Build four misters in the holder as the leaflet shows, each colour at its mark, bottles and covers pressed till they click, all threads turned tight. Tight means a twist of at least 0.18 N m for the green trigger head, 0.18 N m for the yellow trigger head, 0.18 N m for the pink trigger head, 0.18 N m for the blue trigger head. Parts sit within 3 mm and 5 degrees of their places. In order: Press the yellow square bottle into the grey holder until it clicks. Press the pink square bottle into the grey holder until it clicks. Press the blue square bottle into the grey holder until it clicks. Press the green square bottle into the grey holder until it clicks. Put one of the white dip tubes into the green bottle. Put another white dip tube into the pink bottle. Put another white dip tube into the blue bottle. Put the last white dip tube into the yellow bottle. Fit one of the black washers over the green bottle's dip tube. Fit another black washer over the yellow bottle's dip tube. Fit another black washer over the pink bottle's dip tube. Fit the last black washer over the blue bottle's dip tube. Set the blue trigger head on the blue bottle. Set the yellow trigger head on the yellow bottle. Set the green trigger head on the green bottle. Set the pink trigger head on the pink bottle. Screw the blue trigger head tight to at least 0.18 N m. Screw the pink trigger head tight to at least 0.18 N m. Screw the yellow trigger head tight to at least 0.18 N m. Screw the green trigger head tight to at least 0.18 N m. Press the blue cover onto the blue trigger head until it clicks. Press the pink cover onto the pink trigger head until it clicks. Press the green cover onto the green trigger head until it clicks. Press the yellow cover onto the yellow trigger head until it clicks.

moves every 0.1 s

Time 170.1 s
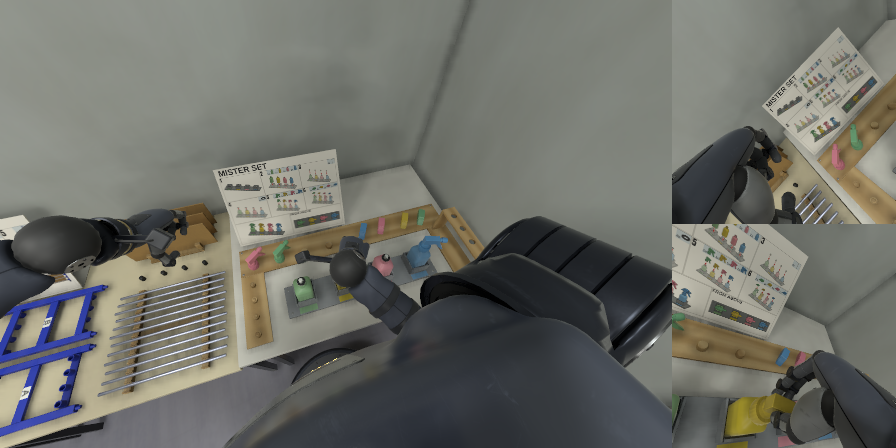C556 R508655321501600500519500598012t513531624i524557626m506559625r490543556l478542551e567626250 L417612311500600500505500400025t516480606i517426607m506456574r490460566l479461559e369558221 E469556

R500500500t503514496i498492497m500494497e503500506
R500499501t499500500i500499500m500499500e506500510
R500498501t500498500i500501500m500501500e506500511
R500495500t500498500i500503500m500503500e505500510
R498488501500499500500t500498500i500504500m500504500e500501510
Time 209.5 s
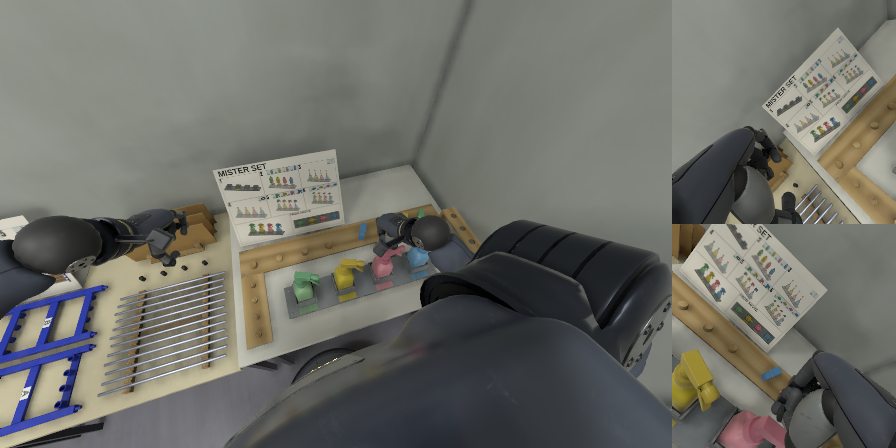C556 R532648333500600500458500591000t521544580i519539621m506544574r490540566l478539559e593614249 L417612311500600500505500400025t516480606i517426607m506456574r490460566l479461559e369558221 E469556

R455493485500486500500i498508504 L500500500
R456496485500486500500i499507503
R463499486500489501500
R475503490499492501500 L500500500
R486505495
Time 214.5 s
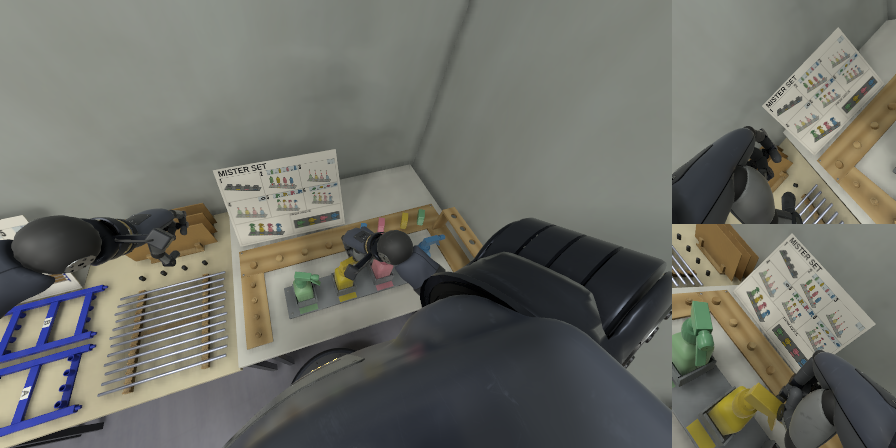C556 R513657325499600500440500580000t521544580i516553626m506544574r490540566l478539560e585620252 L417612310500600500505500400025t516480606i517426607m506456574r490460566l479461559e369558221 E469556

R509500487
R507501487i501492498
R506502488i502487496
R504502491i502483496
Ri503480495
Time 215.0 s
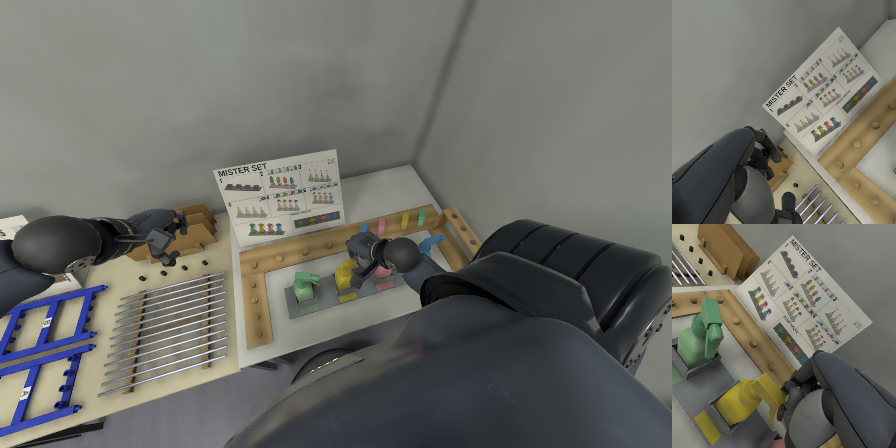C556 R516656321499600501441499580000t521544580i515563628m506544574r490540566l478539559e588617247 L417612310500600500505500400025t516480606i517426607m506456574r490460566l479461559e370558220 E469556

R502502494i504478494
Ri504476493
Ri504475492
R502502493i504474492
R502502494i505473491
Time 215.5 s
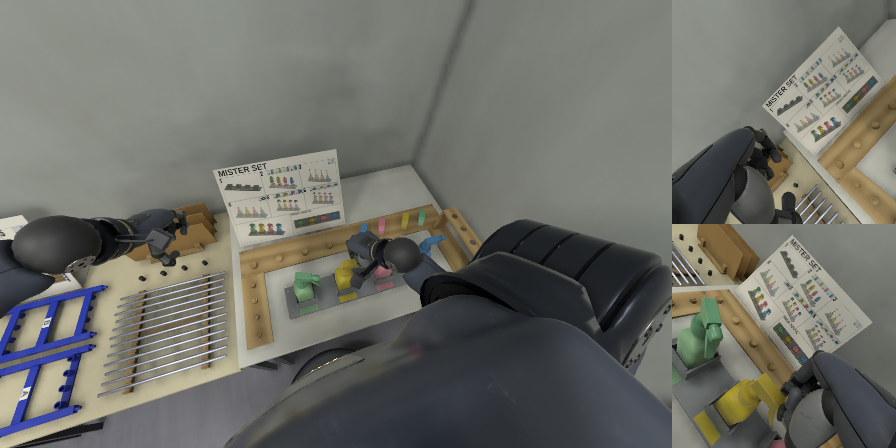C556 R516656321499600501441499581000t521544580i516561628m506544574r490540566l478539559e589617246 L417612310500600500505500400025t516480606i517426607m506456574r490460566l479461559e370558220 E469556

R499502501i505471490
R497502508i505471490
R497501511i505474490
R497499511
R497490506
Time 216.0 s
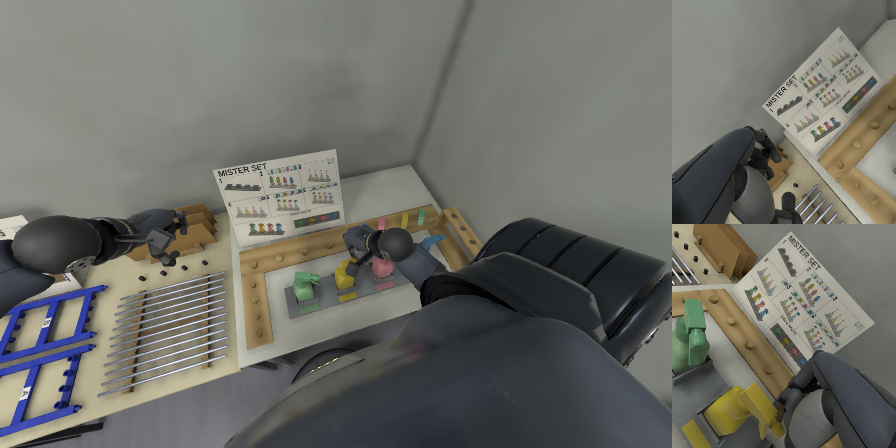C556 R513656328500600500441500580000t521543581i519540622m506544574r490540566l478539560e586620253 L417612310500600500505500400025t516480606i517426607m506456574r490460566l479461559e370558221 E469556

R494482499
R481481492i502491495
R465484488i499503501
R456488485i499508503
R453491483i499507503e465514508
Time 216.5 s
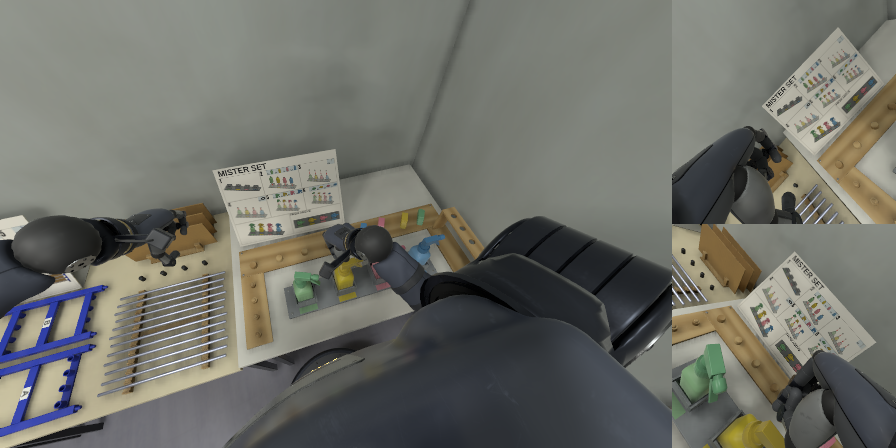C556 R498648322500600500441500580000t521544580i518544623m506544574r490540566l478539559e575625256 L417612310500600500505500400025t516480606i517426607m506456574r490460566l479461559e370558221 E469556

R455494483i499505502e472510515
R460497485i499503501e479507521
R470502489e485504516
R481506493e493502511
R491504496e499500506
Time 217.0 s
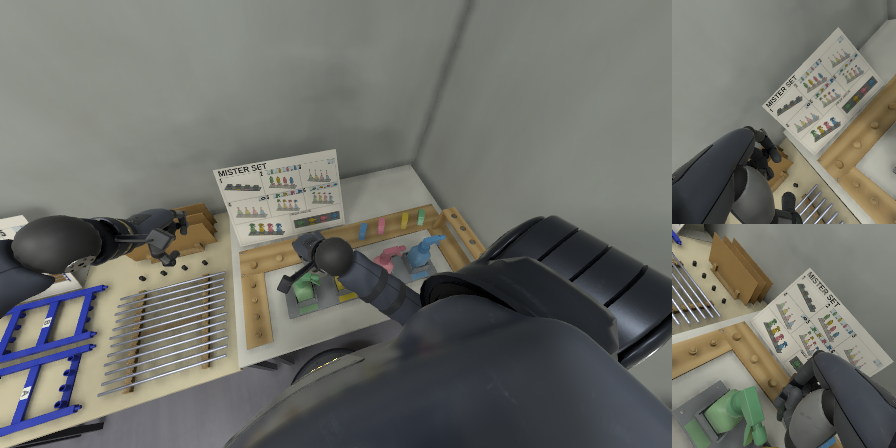C556 R481648316500600500441500580000t521544580i517547624m506544574r490540566l478539559e564628264 L417612310500600500505500400025t516480606i517426607m506456574r490460566l479461559e370558221 E469556

Ri500499500
R500500499
Ri500501500
R500501500i500501500
R500507500
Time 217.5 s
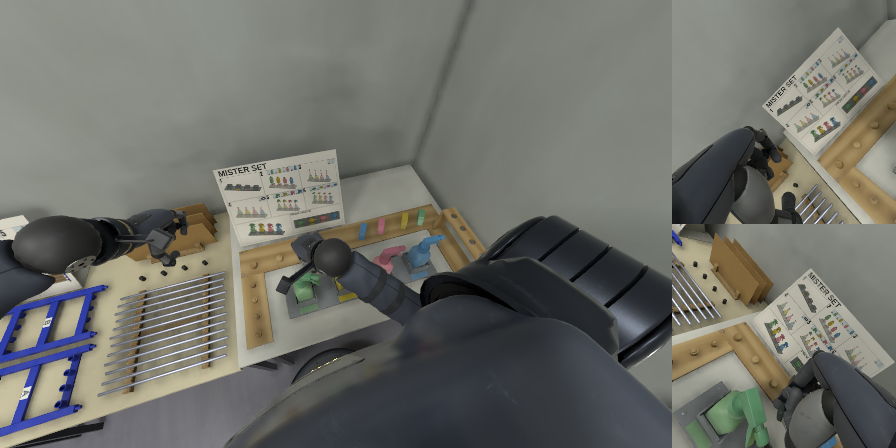C556 R481649316500600500441500580000t521544580i518546624m506544574r490540566l478539559e564628265 L417612311500600500505500400025t516480606i517426607m506456574r490460566l479461559e369558221 E469556

R500513500
R501514500i500502501
R502512498
R506508490
R509504482
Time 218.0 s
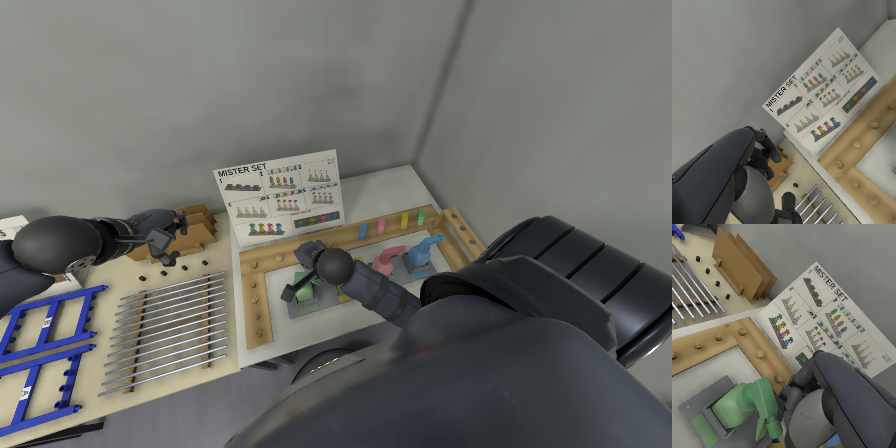C556 R482655313500600500440500580000t521544580i518548625m506544574r490540566l478539559e567628261 L417612310500600500505500400025t516480606i517426607m506456574r490460566l479461559e370558221 E469556

R505501478
R497500476
R488500478e496501496
R482500483e492503508
R478501492i499499500e486505517
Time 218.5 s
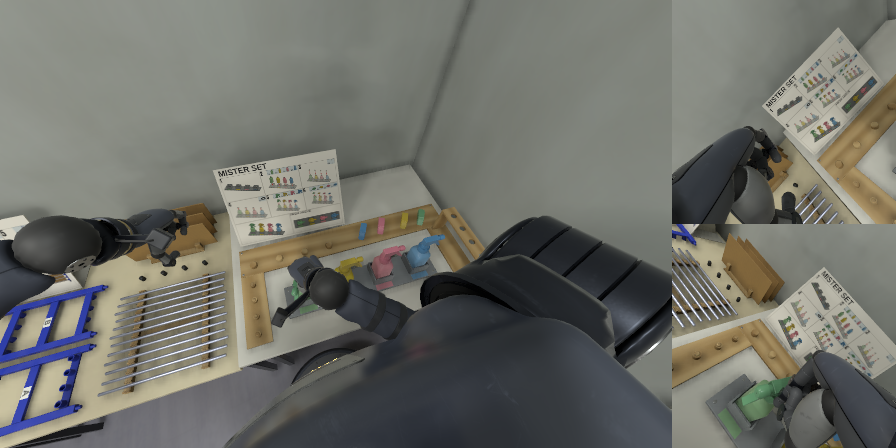C556 R478655303500600500441500580000t521544580i518547624m506544574r490540566l478539559e567627258 L417612311500600500505500400025t516480606i517426607m506456574r490460566l479461559e369558221 E469556

R475501500e482506523
R477500508e483504528
R482500515i499500500e486502530
R489501521e491500526
R496501524i499501500
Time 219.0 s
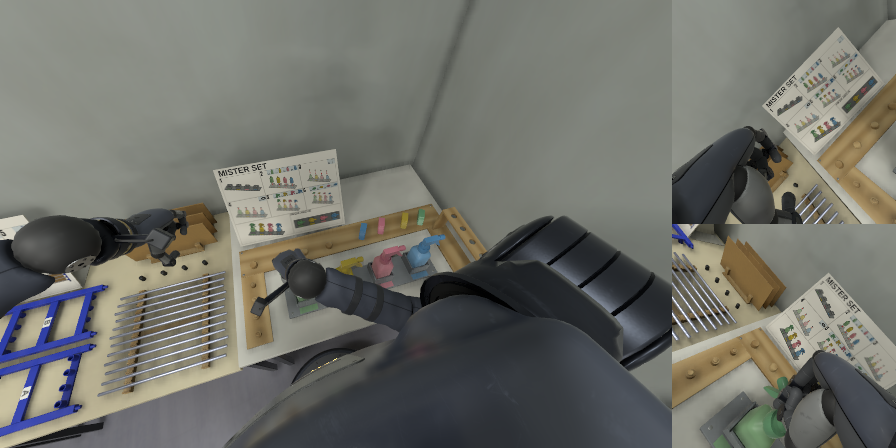C556 R468655309500600500441500580000t521544580i518545624m506544574r490540566l478539560e560629271 L417612311500600500505500400025t516480606i517426607m506456574r490460566l479461559e370558221 E469556

R505500524i499503501
R513500522
R520500515
R524500507i499503501
R525501498
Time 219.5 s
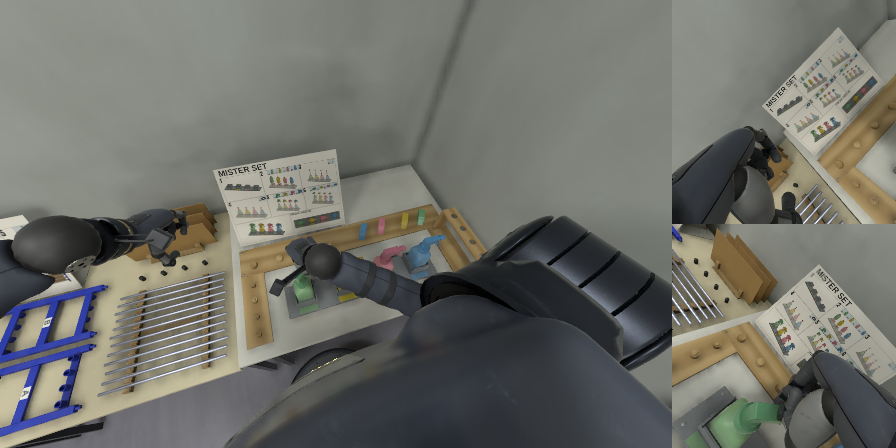C556 R477656317500600500440500580000t521544580i517550625m506544574r490540566l478539560e566627276 L417612310500600500505500400025t516480606i517426607m506456574r490460566l479461559e370558221 E469556

R523501490
R517501483
R510500478i500498499
R501500475i500497499
R493501476i500498499
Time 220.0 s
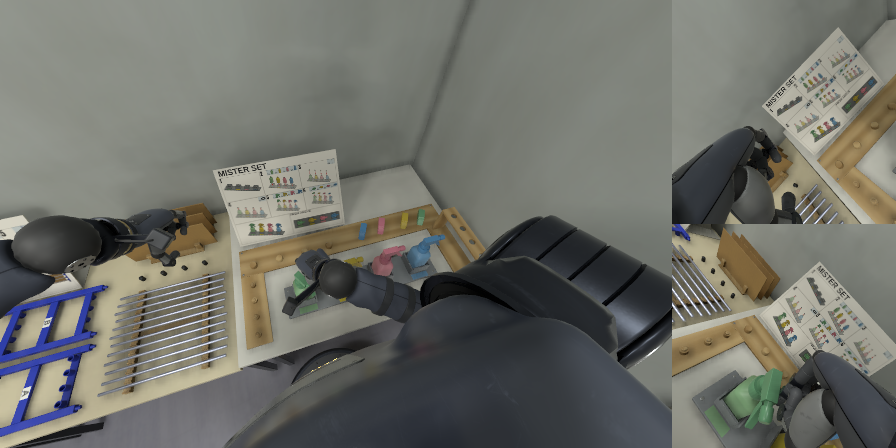C556 R483656307500600500441500580000t521544580i517550625m506544574r490540566l478539559e574625269 L417612310500600500505500400025t516480606i517426607m506456574r490460566l479461559e369558221 E469556

R485501481i500498499
R480501487i500497499
R476500495i500497499
R476501503e476506507
R479501512i500498499
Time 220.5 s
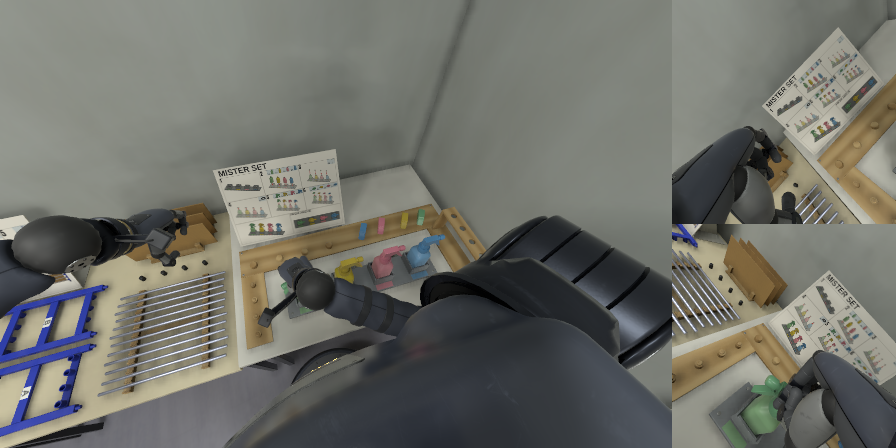C556 R472656304500600500441500580000t521544580i518545623m506544574r490540566l478539560e564628267 L417612311500600500505500400025t516480606i517426607m506456574r490460566l479461559e370558221 E469556

R484501518
R492500523
R500500524i499502501
R509500523e505499507
R516500519i499503501e512498502
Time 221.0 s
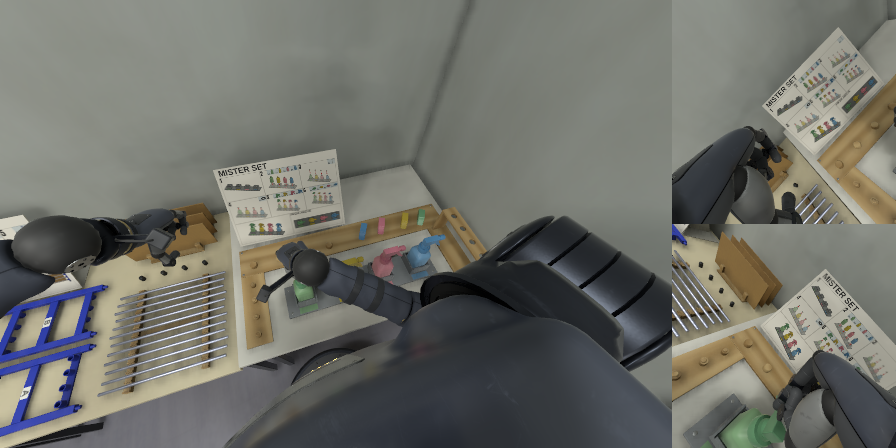C556 R471656315500600500440500580000t521544580i518544623m506544574r490540566l478539559e560629273 L417612310500600500505500400025t516480606i517426607m506456574r490460566l479461559e370558221 E469556

R522501511
R525501504i499502501
R521501498i499502501
R516500494
R512500489i500500499
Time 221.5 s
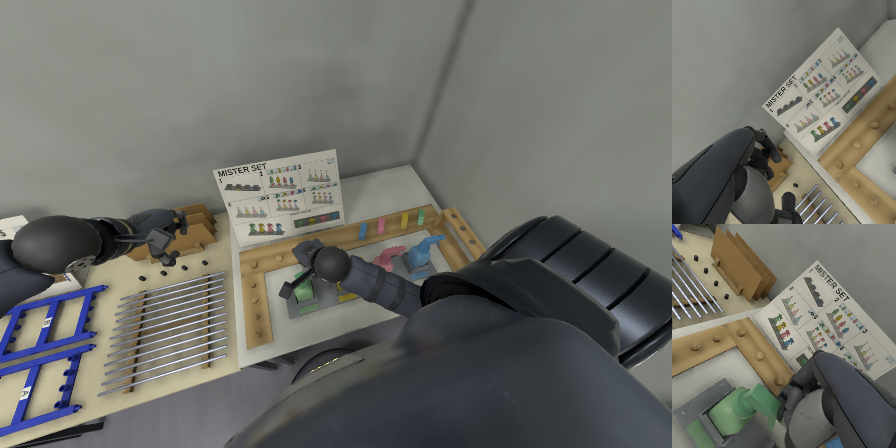C556 R481657316499600500441500580000t521544580i516552626m506544574r490540566l478539559e570626271 L417612310500600500505500400025t516480606i517426607m506456574r490460566l479461559e369558221 E469556

R510500485
R507501485
R505502487i501493498
R504502489i501492497
Ri501489497
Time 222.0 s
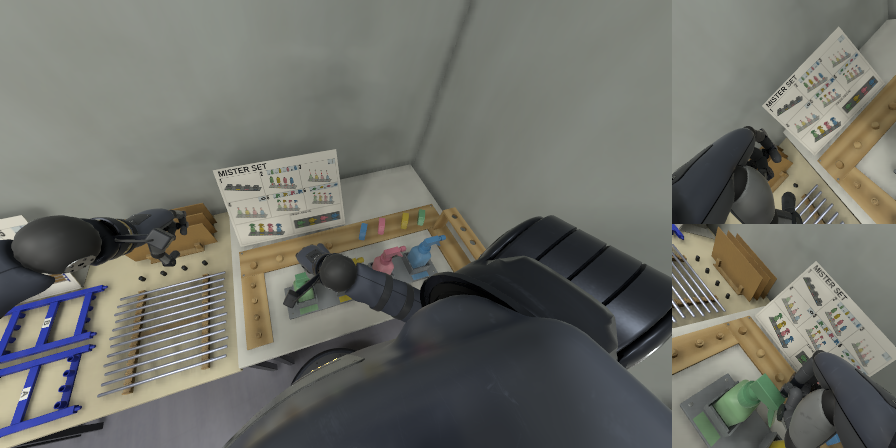C556 R483656312499600501441499581000t521544580i515560627m506544574r490540566l478539559e573626267 L417612310500600500505500400025t516480606i517426607m506456574r490460566l479461559e370558220 E469556

Ri502487496
Ri502485496
Ri503483495
Ri503482495
Ri503480494
R500502499i503479493
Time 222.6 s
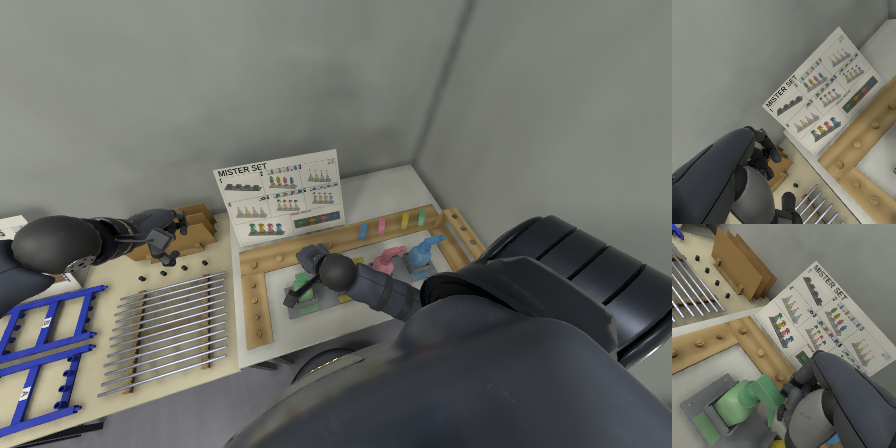C556 R483656312499600501441499581000t521544580i515560627m506544574r490540566l478539560e574626267 L417612310500600500505500400025t516480606i517426607m506456574r490460566l479461559e370558220 E469556

R498502507i504478493
R497502511i504478492
R498499511i504481492
R499492507i503484492
R500485502i503487493
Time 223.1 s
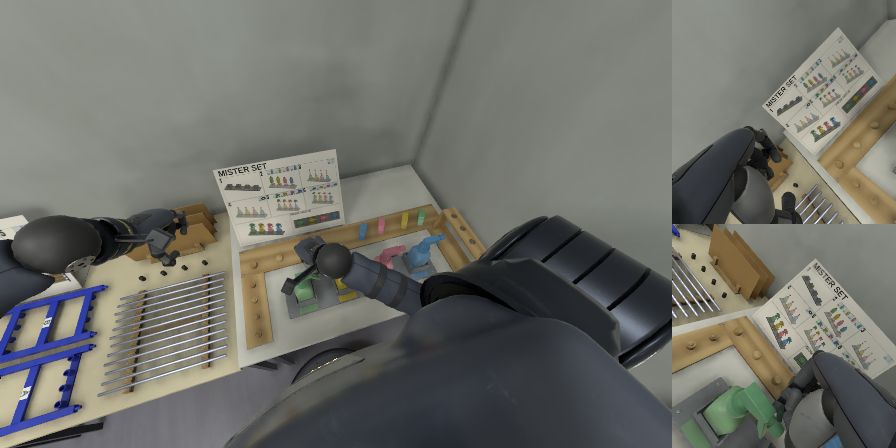C556 R481656318500600500441500580000t521543580i519539621m506544574r490540566l478539560e570626272 L417612310500600500505500400025t516480606i517426607m506456574r490460566l479461559e369558221 E469556

R499482500
R499484500i500499500
R499490500i499506503
Ri499506503
Ri499502501
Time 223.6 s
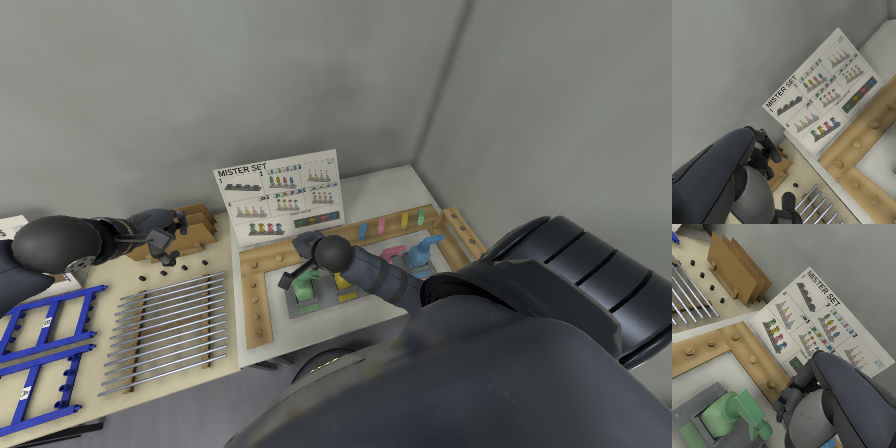C556 R481649318500600500441500580000t521543581i518543623m506544574r490540566l478539559e569627274 L417612311500600500505500400025t516480606i517426607m506456574r490460566l479461559e370558221 E469556

Ri499502501
Ri499505502
Rt500502505i499508503m500500504
Rt498492529i499527505m499502520
Rt495468543i503545503m499523542
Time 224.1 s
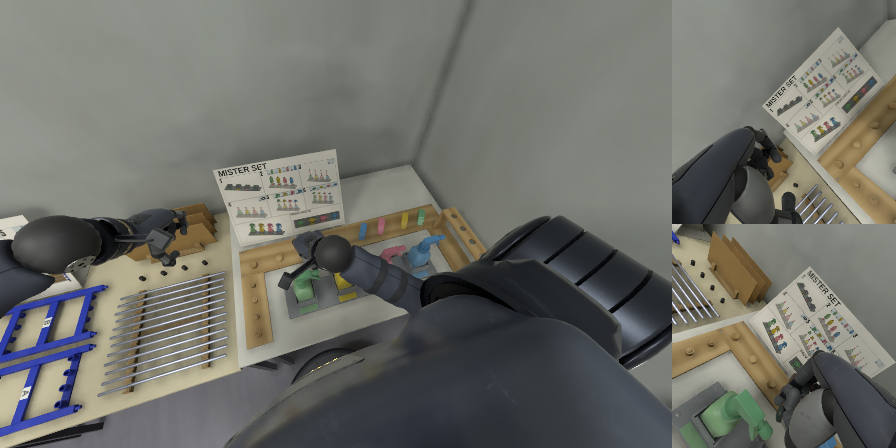C556 R481649318500600500441500580000t521545590i517555627m506543581r490540566l478539560e568627274 L417612311500600500505500400025t516480606i517426607m506456574r490460566l479461559e370558221 E469556

Rt495450535i505544500m500555544l501500500
Rt496453514i505528497m501552528
Rt499475501i504515497m501534508
Rt499490498i503510497m501516500
Rt500495499m501509500
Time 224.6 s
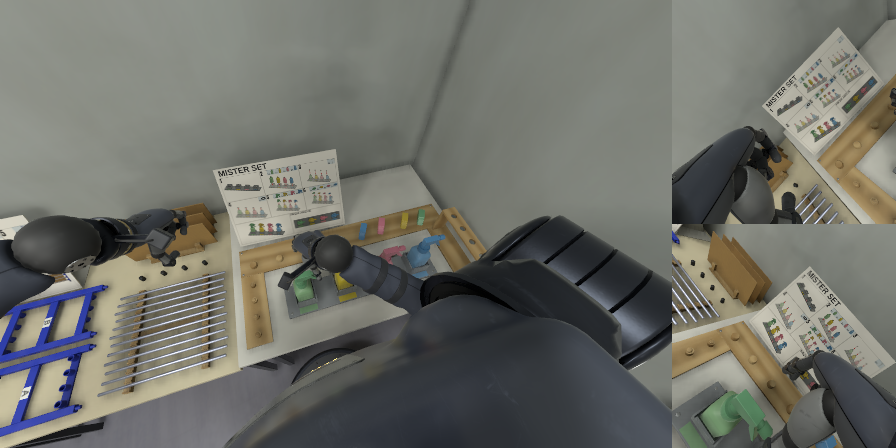C556 R481649318500600500441500580096t515491624i523602625m506601626r490540566l478539560e568627274 L417612311500600500505500400025t516480606i517426607m506456574r490460566l479461559e369558221 E469556

Rt499500500i501501500m500501500
R501494500t500511501i500489501m500489500
R501484500t500515501i500485501m500489499
R506477507500497500500t500512500i500488500m500489499
R514474518500493500500t500509500i500490500m500488500
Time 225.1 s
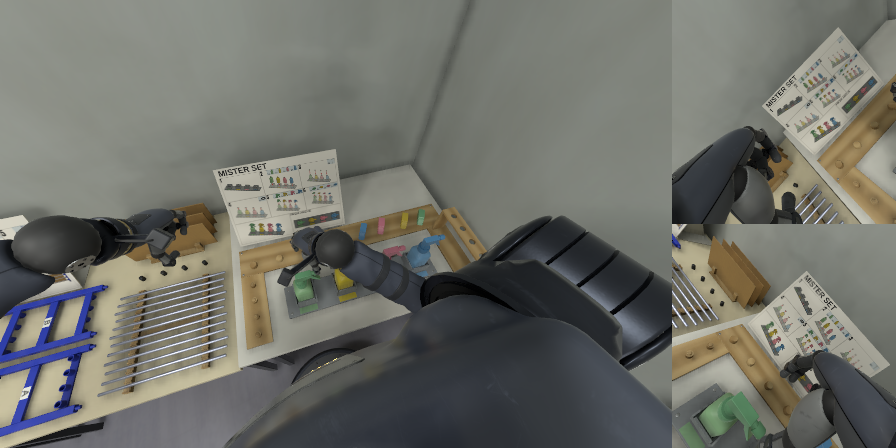C556 R482643319500600500439500579074t515503625i524591626m506593625r490540566l478539560e568626277 L417612311500600500505500400025t516480606i517426607m506456574r490460566l479461559e370558221 E469556

R522488527500491500500t500510500i500490500m500488500
R526509532500489500500t500506500i500498500m500498500
R528524534500488500500t500514499i500495500m500497499r500500498l501500498
R528529533500488500500t500499500i500500499m500499500r500500501l501500500
R527530532500488500500t500507499i500494499m500493499r500500499l500500499
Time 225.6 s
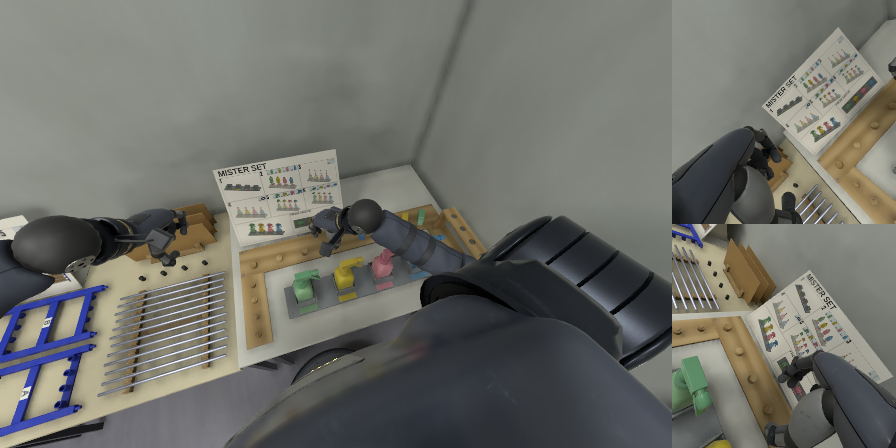C556 R495648336500600500424500565051t515516624i524582626m506583625r490540565l479539559e584617287 L417612310500600500505500400025t516480606i517426607m506456574r490460566l479461559e369558221 E469556

R526530532500488500500t500497500i500499500m500498501r500500501l500500501
R526530532500489500500t500498500
R527530533500489501500
R527530533500489501500
R527530532500489500500
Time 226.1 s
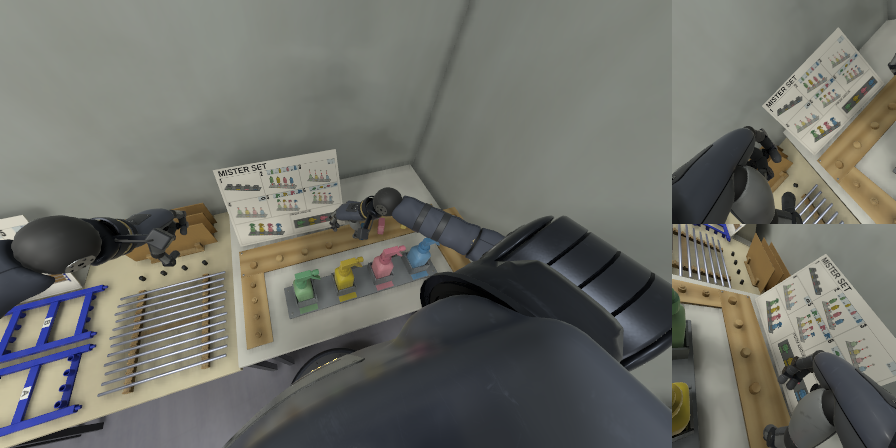C556 R510665353500600499412500547053t515513624i524581625m506581626r490540566l479539559e595606296 L417612310500600500505500400025t516480606i517426607m506456574r490460566l479461559e369558221 E469556

R526530532501489500500
R526530532501488500500
R525530531500488500500
R524530530500489500500
R519527523500492500500
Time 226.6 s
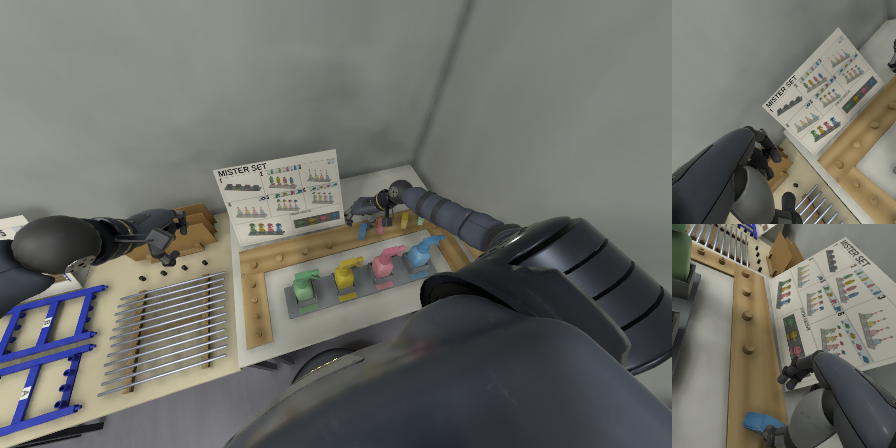C556 R524681371500600499404500527053t515513624i524581625m506581626r490540566l479539559e588605306 L417612310500600500505500400025t516480606i517426607m506456574r490460566l479461559e369558221 E469556

R512521514501495500500
R506513506501497500500
hold
R501501500
hold
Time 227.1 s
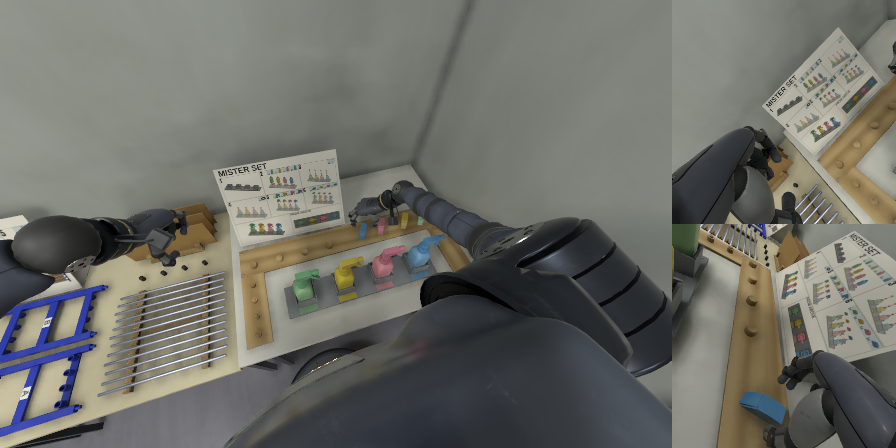C556 R528688375500600500402500522053t515513624i524581625m506581626r490540566l479539559e583607308 L417612311500600500505500400025t516480606i517426607m506456574r490460566l479461559e370558221 E469556

Rt500501500i500499500m500499500
R499504500t500505500i500495500m500494500
R500511500
R500516500t500505500i500495500m500494500
R500516500t500504500i500495500m500494500
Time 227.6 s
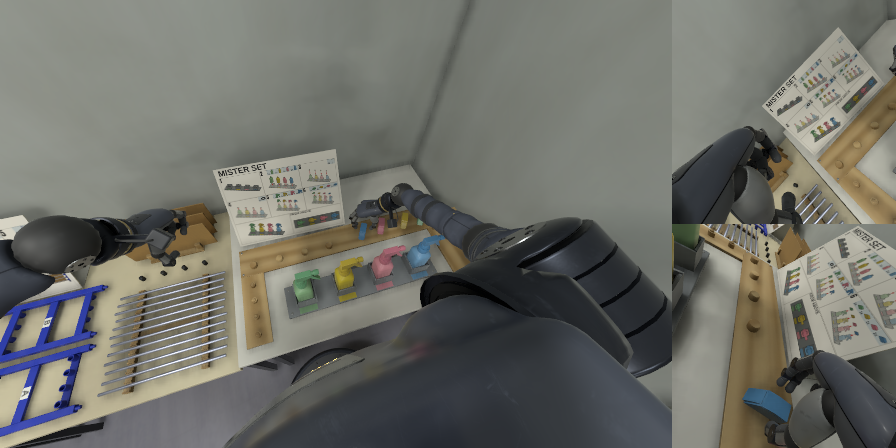C556 R528692375500600500403500522043t515518624i524576626m506575626r490540566l479539559e580609308 L417612311500600500505500400025t516480606i517426607m506456574r490460566l479461559e369558221 E469556

R500512500t500504500i500495500m500494500
Rt500504500i500495500m500494500
Rt500504500i500494500m500494500
Rt500504500i500494500m500494500
R501500499t500505500i500494500m500494500
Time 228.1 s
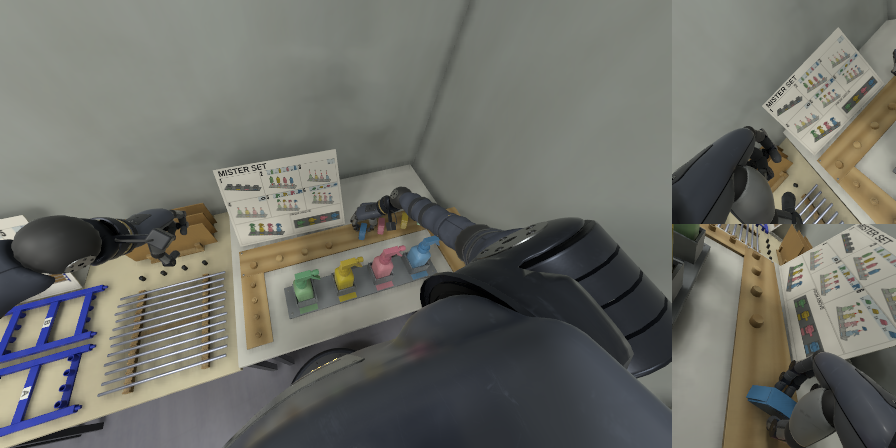C556 R528695375500600500403500522028t515523625i524567626m506565626r490540566l479539559e577610308 L417612311500600500505500400025t516480606i517426607m506456574r490460566l479461559e369558221 E469556

Rt500505500i500494500m500494500
R500500500t500505500i500494500m500494500
Rt499500500i500494500m500499499
Rt500509498i499496499m500496498r500500499
Rt502522493i498492496m499490495r500500497l500500498
